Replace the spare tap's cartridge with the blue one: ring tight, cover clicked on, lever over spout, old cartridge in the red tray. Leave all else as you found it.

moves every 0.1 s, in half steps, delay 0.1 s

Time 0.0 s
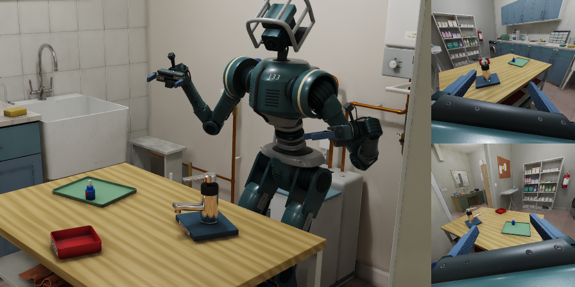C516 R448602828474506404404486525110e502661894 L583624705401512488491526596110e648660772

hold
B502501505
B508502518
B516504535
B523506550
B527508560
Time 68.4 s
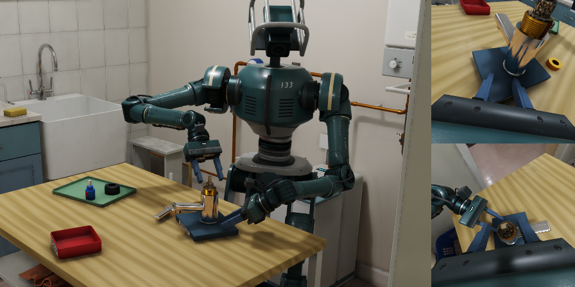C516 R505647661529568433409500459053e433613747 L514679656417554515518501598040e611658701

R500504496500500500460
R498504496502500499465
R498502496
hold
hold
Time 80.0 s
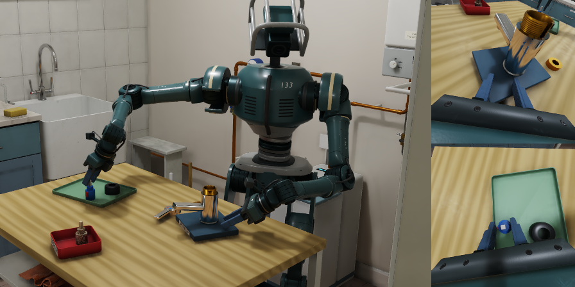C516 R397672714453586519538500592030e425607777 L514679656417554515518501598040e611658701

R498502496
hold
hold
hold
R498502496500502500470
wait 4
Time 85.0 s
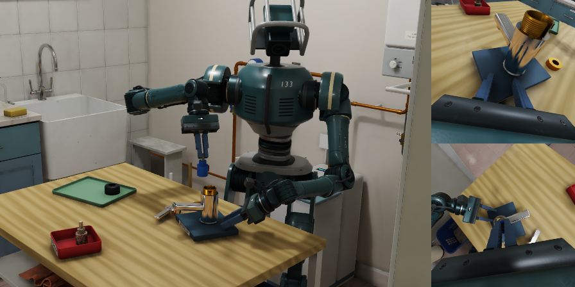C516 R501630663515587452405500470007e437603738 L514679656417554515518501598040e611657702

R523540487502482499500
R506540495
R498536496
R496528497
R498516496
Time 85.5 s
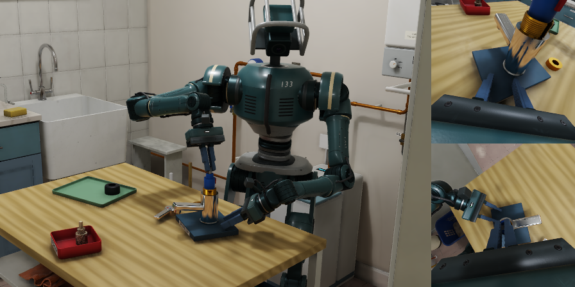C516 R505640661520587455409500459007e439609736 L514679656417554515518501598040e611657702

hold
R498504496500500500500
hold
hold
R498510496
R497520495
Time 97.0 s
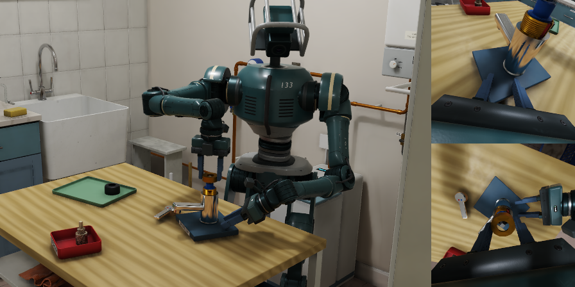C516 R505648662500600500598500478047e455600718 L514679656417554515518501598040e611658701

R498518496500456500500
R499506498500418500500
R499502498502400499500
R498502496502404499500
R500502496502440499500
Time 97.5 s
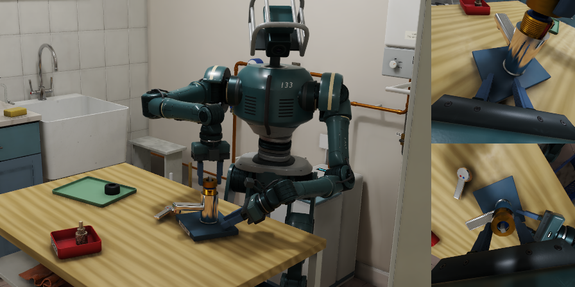C516 R504651663500600500593500537047e454601719 L514679656417554515518501598040e611658701

hold
R498502496500496500500
hold
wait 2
R498506496
R498510496
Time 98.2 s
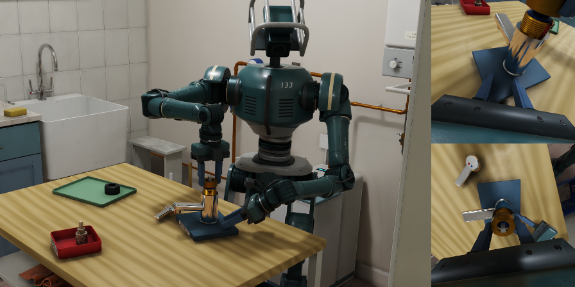C516 R504651663500600500585500553047e454601719 L514679656417554515518501598040e611658701

R498512496
R500512496
R501510497
R499506498
hold
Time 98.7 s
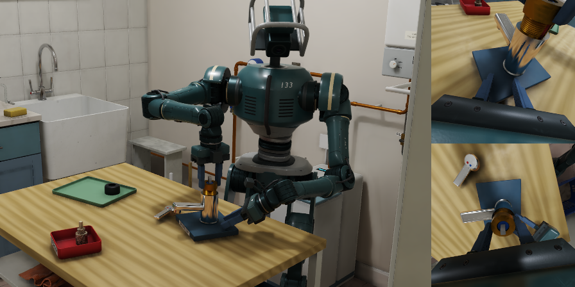C516 R505653662500600500585500553047e454602719 L514679656417554515518501598040e611658701

hold
R498506496
R498510496
R498512496
R498512496
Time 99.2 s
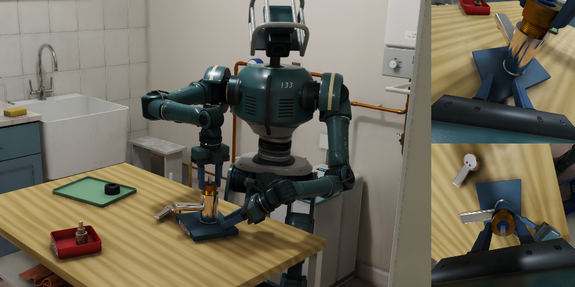C516 R505654663500600500585500553047e454603719 L514679656417554515518501598040e611658701

R498508496
hold
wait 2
R498508496501508502500
R498508496501546502500
R498508496501588502500
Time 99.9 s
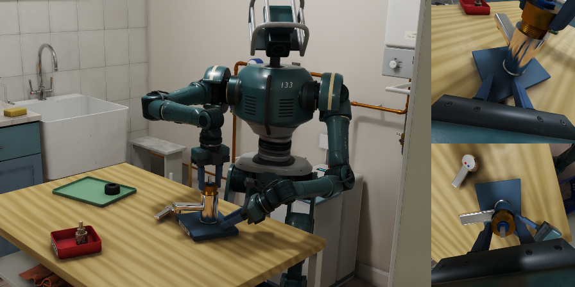C516 R505654663500600500592500540047e455603719 L514679656417554515518501598040e611658701

R498508496501608502500
R499508498499612503500
R499508498499612503500
R499508498501612502500
R499508498500612500500
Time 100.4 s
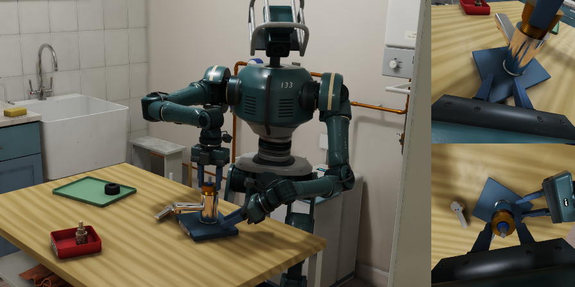C516 R504654663500600500582500443047e455604719 L514679656417554515518501598040e611658701

R499508498498614501500
R499508498501612502500
R499508498500612500500
R499508498500612500500e500502500
R499508498500614500500e498496501
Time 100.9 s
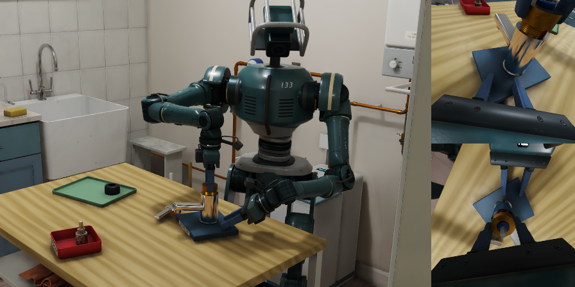C516 R504654663500600500493500400047e455605719 L514679656417554515518501598040e611658701

R501508497498614501500e500502500
R501508497498612501500
R501508497498612501500
R501508497499612503500
R500508496499614503500
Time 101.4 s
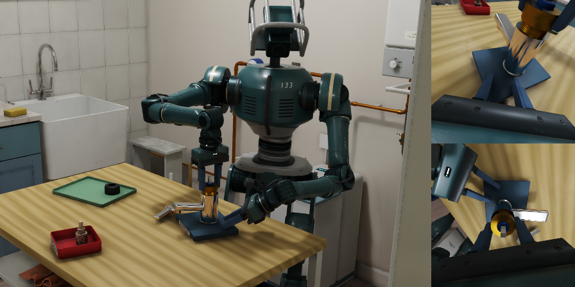C516 R504654663501600501410501456047e455606719 L514679656417554515518501598040e611658701

R500508496499614503500
R500508496499612503500
R500508496499612503500
R500508496499612503500
R500508496499612503500
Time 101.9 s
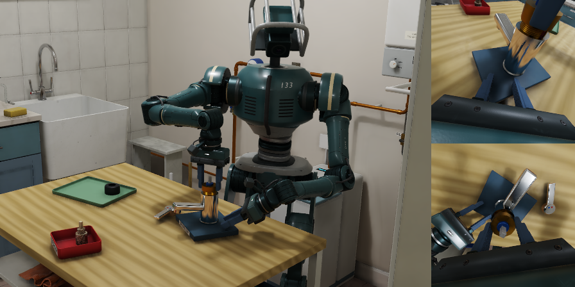C516 R505654663501600500417501555047e455608719 L514679656417554515518501598040e611658701

R500508496499612503500
R498508496499614503500
R498508496501612502500
R498508496501612502500
R498508496501614502500
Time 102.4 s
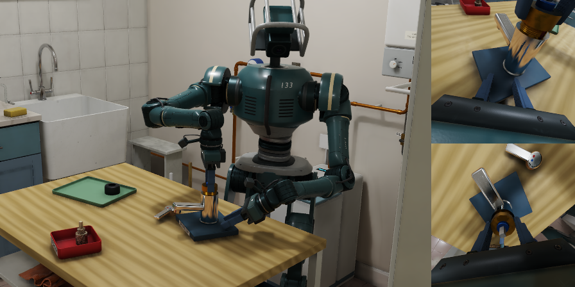C516 R505655663500600500495500600047e455609719 L514679656417554515518501598040e611658701

R498508496501606502500
R498508496501566502500
R498506496501524502500
hold
hold
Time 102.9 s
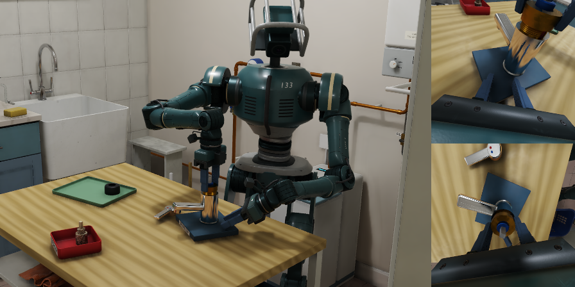C516 R505655663500600500553500585047e456611719 L514679656417554515518501598040e611658701

R498508496501502502511
hold
R498506496
R498502496500500500500
R498502496500476500500
R498502496502432499500
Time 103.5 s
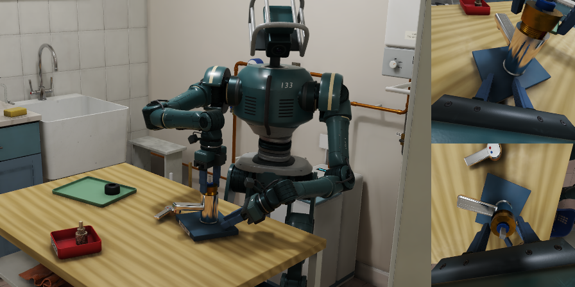C516 R505655663500600500553500585058e456611719 L514679656417554515518501598040e611658701

R499502498502400499500
R499502498502392499500
R498502496500390500500
R500502496500390500500
R500502496502390499500
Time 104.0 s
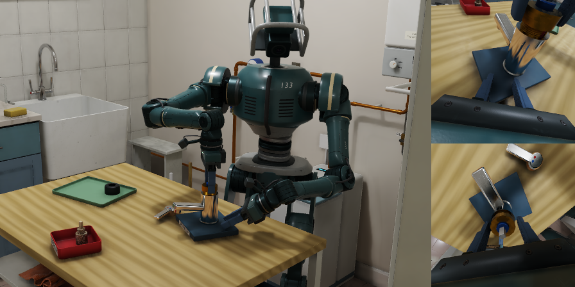C516 R505655663500600500462500593058e455609719 L514679656417554515518501598040e611658701

R498502496502390499500
R498502496502390499500
R499502498503390501500
R499504498500390500500
R498504496502390499500
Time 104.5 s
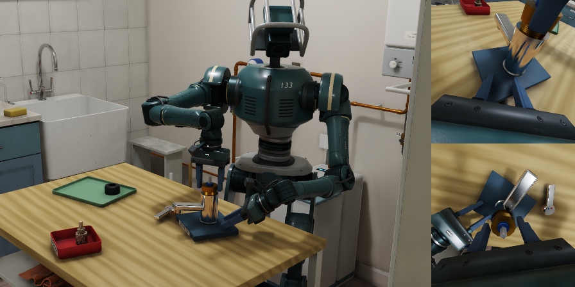C516 R505655663500600500403500526058e455607719 L514679656417554515518501598040e611658701

R498502496502390499500
R500502496502390499500
R498502496502390499500
R498502496502390499500
R498502496500392500500
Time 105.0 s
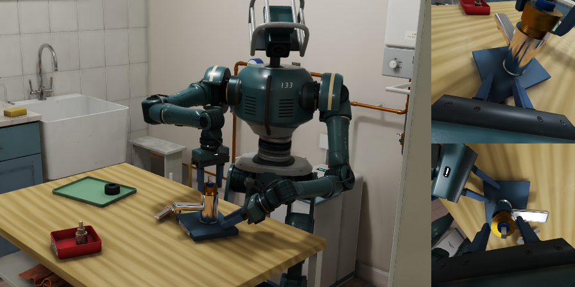C516 R505655663500600500436500423058e455606719 L514679656417554515518501598040e611658701

R498502496500392500500
R498502496502390499500
R498502496502390499500
R498504496502390499500
R499504498503390501500
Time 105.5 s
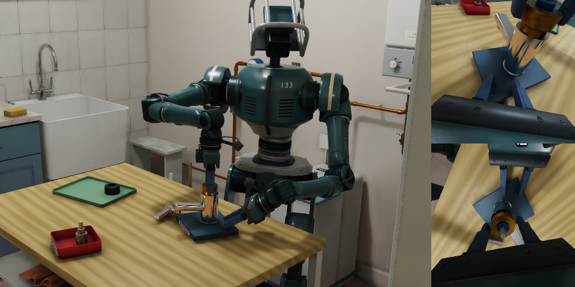C516 R505655663500600500522500402058e455605719 L514679656417554515518501598040e611658701

R498502496503390501500
R498502496502390499500
R498502496502390499500
R498502496502390499500
R500502496502390499500
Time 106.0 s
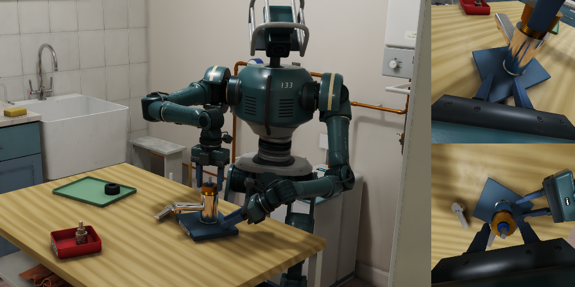C516 R504655663500600500595500469058e454604719 L514679656417554515518501598040e611658701

R500502496502392499500
R498502496500416500500
R498504496500458500500
hold
hold
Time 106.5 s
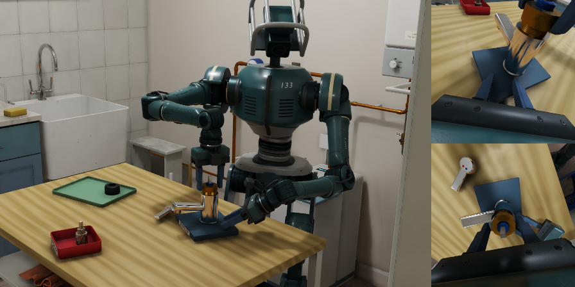C516 R504654663500600500588500547058e454603719 L514679656417554515518501598040e611658701

hold
R499502498502500499489
hold
hold
hold
R498504496500526500497
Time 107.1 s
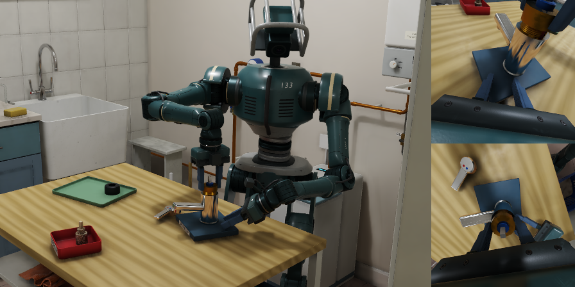C516 R505654663500600500588500547047e454603719 L514679656417554515518501598040e611658701

R498504496500570500500
R498504496500598500496
R498504496498608501509
R498504496498610501500
R498504496500610500500
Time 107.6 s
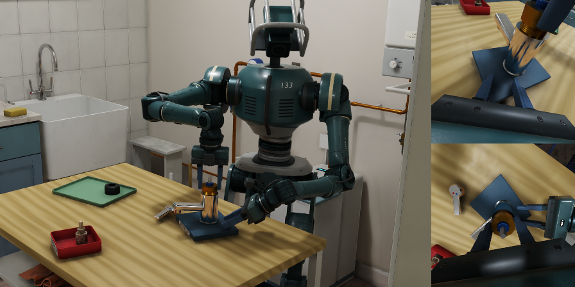C516 R505654663500600500597500475047e454604719 L514679656417554515518501598040e611658701

R498504496500610500500e500496500
R499504498500610500500
R499504498500610500500
R499504498500610500500
R499502498500610500500
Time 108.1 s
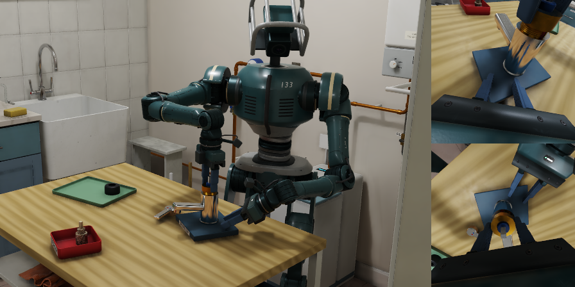C516 R505655663500600500538500407047e454604719 L514679656417554515518501598040e611658701

R499502498500610500500
R499502498500610500500
R499502498498610501500
R499502498498610501500
R499502498500610500500
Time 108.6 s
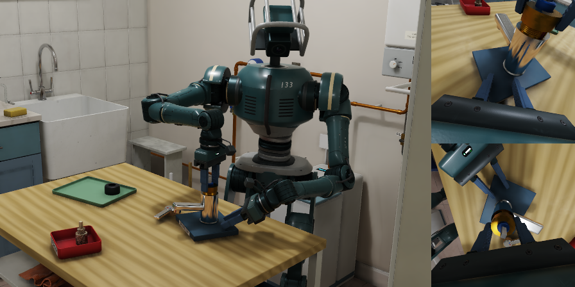C516 R505655663500600500440500420047e455605719 L514679656417554515518501598040e611658701

R499502498500610500500
R499502498500610500500
R501502497500610500500
R501502497500610500500
R501502497500610500500
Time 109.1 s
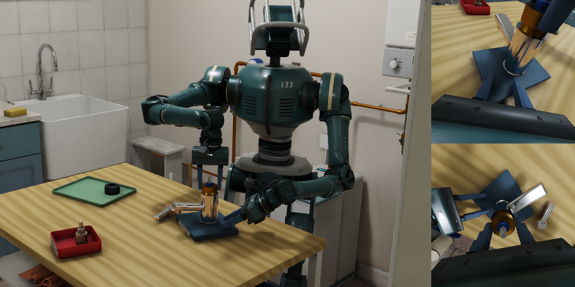C516 R505655663500600500402500520047e455607719 L514679656417554515518501598040e611658701

R501502497500610500500
R501502497500608500500
R501502497500610500500
R501502497500610500500
R500502496500610500500
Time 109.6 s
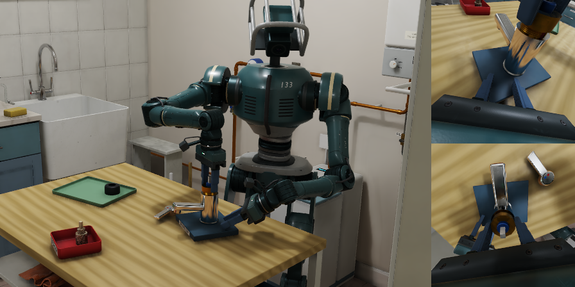C516 R505655663500600500457500590047e455609719 L514679656417554515518501598040e611658701

R500502496498610501500
R500502496498610501500
R500502496499586498500
R500502496499540498500
R500502496500510500500
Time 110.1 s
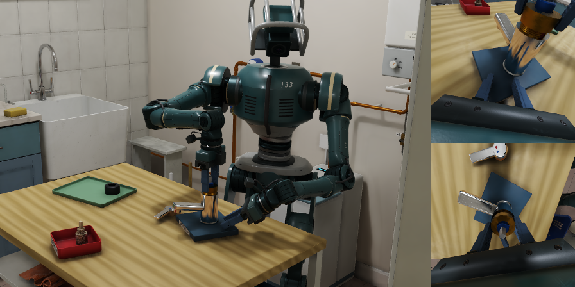C516 R505655663500600500549500587047e456611719 L514679656417554515518501598040e611658701

hold
hold
R500502496500500500511
hold
hold
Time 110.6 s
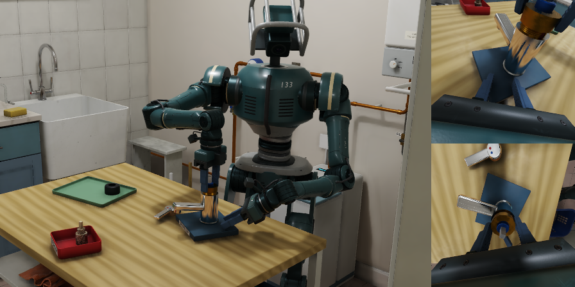C516 R505655663500600500553500585053e456611719 L514679656417554515518501598040e611658701

R496504497
R497504499500476500500
R499504498502432499500
R498502496502402499500
R498502496502392499500
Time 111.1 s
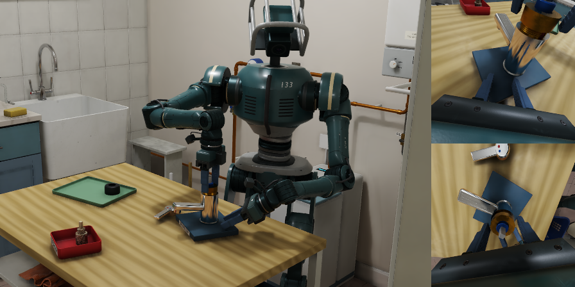C516 R505655663500600500523500597058e456610719 L514679656417554515518501598040e611658701

R498504496502390499500
R498502496502390499500
R498502496502390499500
R499504498500390500500
R499504498500390500500
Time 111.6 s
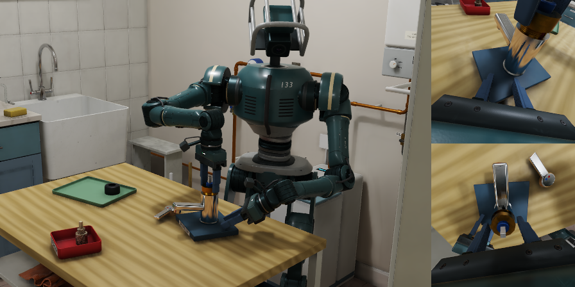C516 R505655663500600500429500570058e455608719 L514679656417554515518501598040e611658701

R498502496502390499500
R498502496502392499500
R498502496502390499500
R498502496502390499500
R498504496502390499500
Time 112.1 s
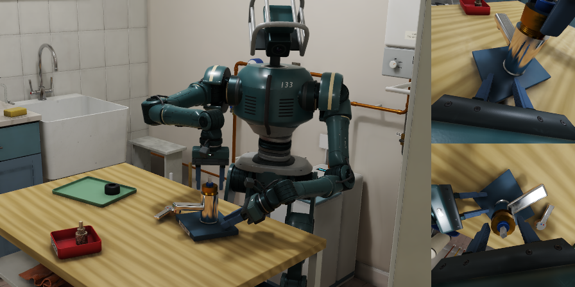C516 R504655663500600500403500475058e455607719 L514679656417554515518501598040e611658701

R499504498500390500500
R498502496500390500500
R498502496502390499500
R498504496502392499500
R498504496502390499500
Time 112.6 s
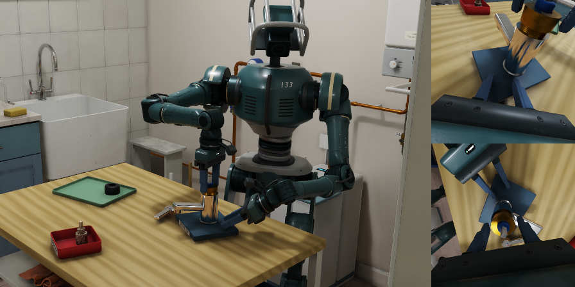C516 R504655663500600500471500404058e454605719 L514679656417554515518501598040e611658701

R498502496502390499500
R500502496502390499500
R500502496500390500500
R498502496500390500500
R498504496503390501500
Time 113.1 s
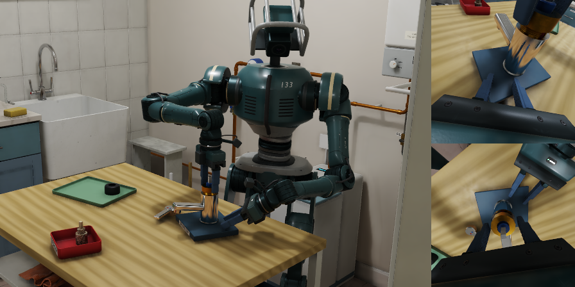C516 R505655663500600500559500419058e454604719 L514679656417554515518501598040e611658701

R499504498503392501500
R498502496502390499500
R498502496502390499500
R498504496502390499500
R500504496502414499500
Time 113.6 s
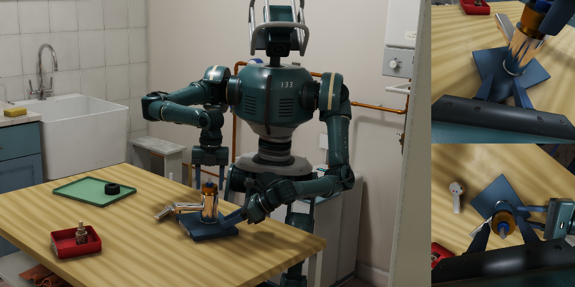C516 R504655663500600500600500509058e454603719 L514679656417554515518501598040e611658701

R498502496500460500500
R498502496500490500500
hold
hold
R501502497500500500488
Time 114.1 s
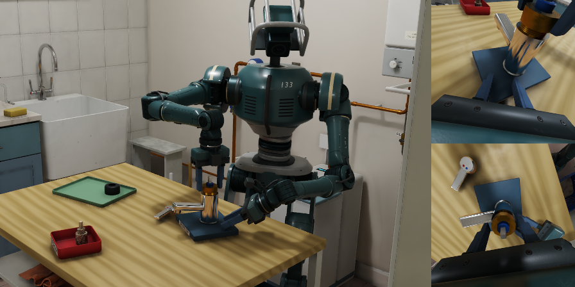C516 R504655663500600500589500546058e454603719 L514679656417554515518501598040e611658701

hold
hold
hold
R498504496500526500500
R498504496500568500500
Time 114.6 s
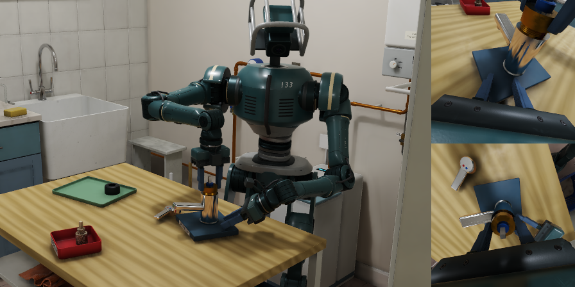C516 R505655663500600500589500547047e454603719 L514679656417554515518501598040e611658701

R498504496500600500500
R499504498500610500500
R499504498500610500500
R499504498500610500500
R499504498500610500500
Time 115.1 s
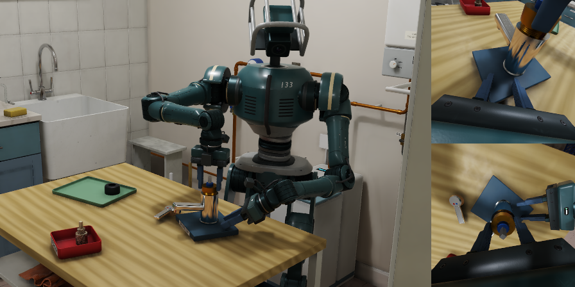C516 R505655663500600500589500455047e455604719 L514679656417554515518501598040e611658701

R499504498500610500500e498496501
R499504498500610500500
R499504498500612500500
R499502498500610500500
R499502498498610501500
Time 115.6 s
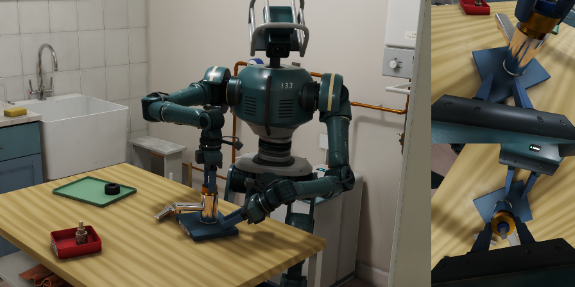C516 R505655663500600500507500400047e455604719 L514679656417554515518501598040e611658701

R499502498498610501500
R499502498500610500500
R499502498500610500500
R501502497498610501500
R501502497498612501500
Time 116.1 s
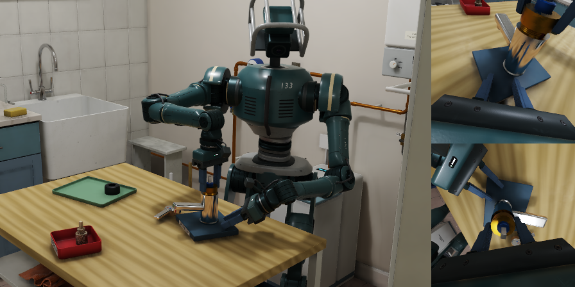C516 R505655663500600500424500435047e455605719 L514679656417554515518501598040e611658701

R501502497500610500500
R501502497500610500500
R501502497498610501500
R501502497498610501500
R501502497499610498500
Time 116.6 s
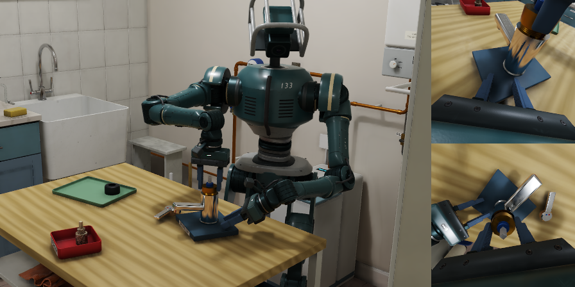C516 R505655663499600500405499532047e455607719 L514679656417554515518501598040e611658701

R501502497499610498500
R500502496500610500500
R500502496500612500500
R500502496498612501500
R500502496500586500500
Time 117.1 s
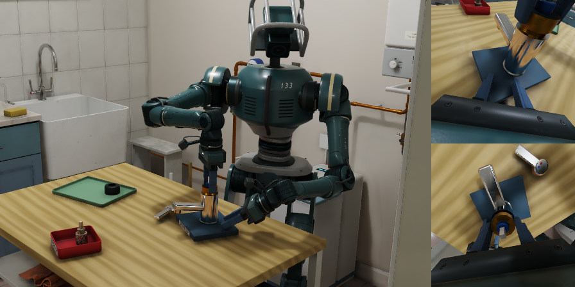C516 R505655663500600500489500599047e455609719 L514679656417554515518501598040e611658701

R500502496500542500500
hold
hold
R498502496499500498490
R498502496499500498490
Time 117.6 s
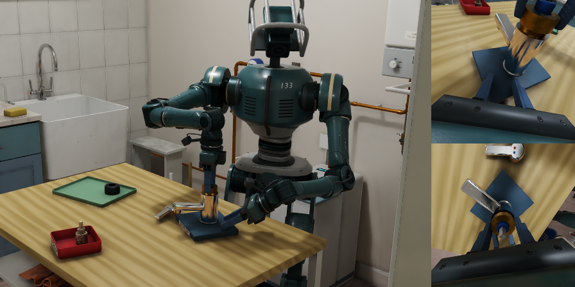C516 R505655663499600500518500598047e456610719 L514679656417554515518501598040e611658701

R498502496500500500490
hold
R500502496500502500500
R498502496500518500500
R498502496500534500500
R498502496500526500500
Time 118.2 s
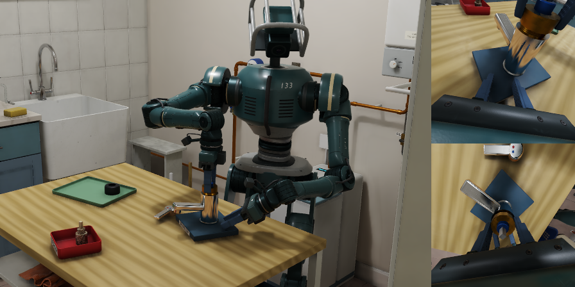C516 R505655663500600500523500597047e455610719 L514679656417554515518501598040e611658701

hold
hold
R498502496500500500511
hold
hold
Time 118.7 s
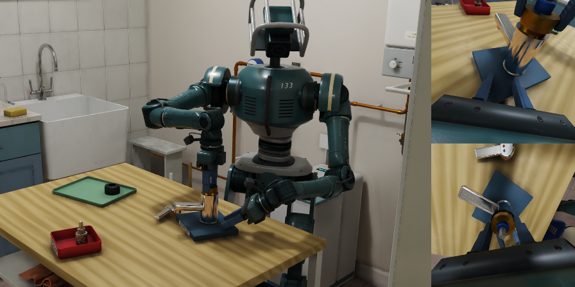C516 R505655663500600500534500594052e456610719 L514679656417554515518501598040e611658701

hold
R499504498500494500500
R499504498502458499500
R498504496502420499500
R500502496502402499500
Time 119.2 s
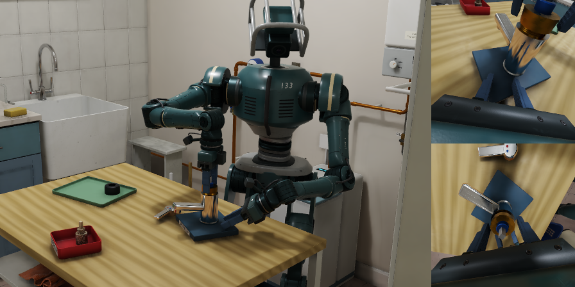C516 R505655663500600500522500598058e455610719 L514679656417554515518501598040e611658701

R501502497502400499500
R498504496502398499500
R498504496500398500500
R498502496500400500500
R498502496502398499500
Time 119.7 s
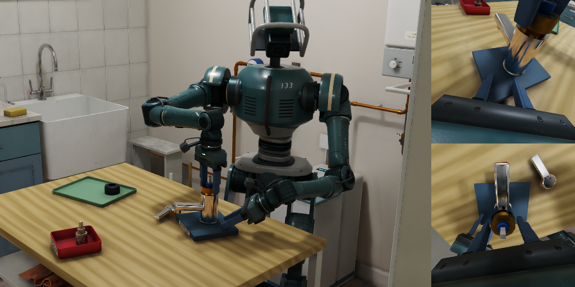C516 R505655663500600500427500569058e455608719 L514679656417554515518501598040e611658701

R498502496502398499500
R498504496502398499500
R499504498500400500500
R501502497500400500500
R498502496502398499500
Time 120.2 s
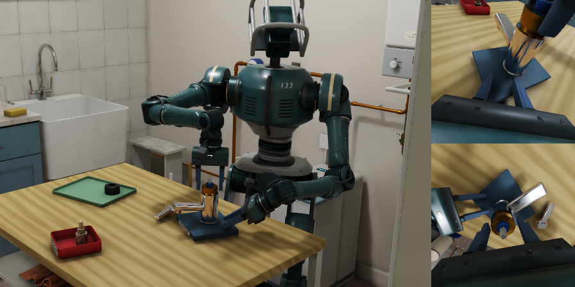C516 R505655663500600500402500481058e455607719 L514679656417554515518501598040e611658701

R498504496503398501500
R498504496502398499500
R500502496502398499500
R498502496502398499500
R498502496500398500500
